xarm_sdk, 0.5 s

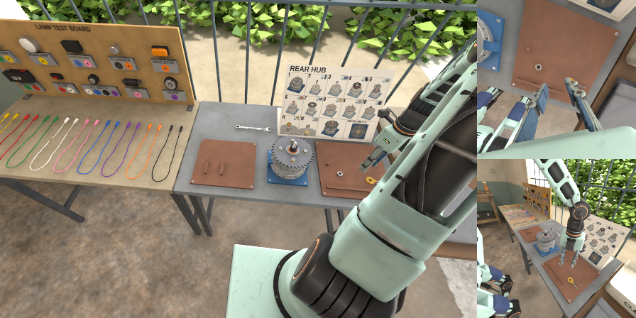R 444 -278 104, 0 1 -100, 57 -82 -1, 42. Base. Camera -8 143 712, 57 6 -82, 11 -99 0
arm.set_servo_cartesian([443.5, -278.0, 103.6, -179.3, -0.3, 34.5])
arm.set_gripper_position(260)
base.move(0.0, 0.0, 0.0)

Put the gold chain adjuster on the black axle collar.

arm.set_servo_cartesian([439.2, -327.4, 51.3, -179.8, -0.1, 48.7])
base.move(0.0, 0.1, 0.0)
